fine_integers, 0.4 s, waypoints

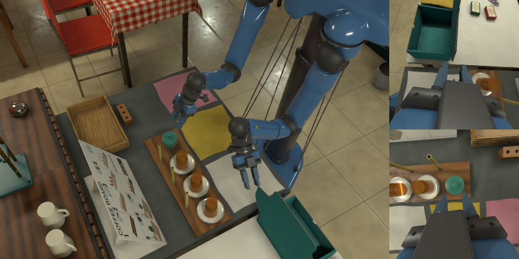R 569 -22 971, 39 -1 -92, 11 -99 6, 36. L 449 370 974, 8 72 -69, 99 -11 0, 30. Base. Camera 949 786 2130, -30 -51 -81, -88 47 3
56917,-2170,97121,30399,1924,6134,3630,44862,36989,97395,-18549,-16591,-7983,3013,0,0,0

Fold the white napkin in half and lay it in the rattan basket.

52110,-1390,96299,29787,4957,5818,3630,43655,34338,95522,-23735,-14873,-8033,3013,-12,3,3
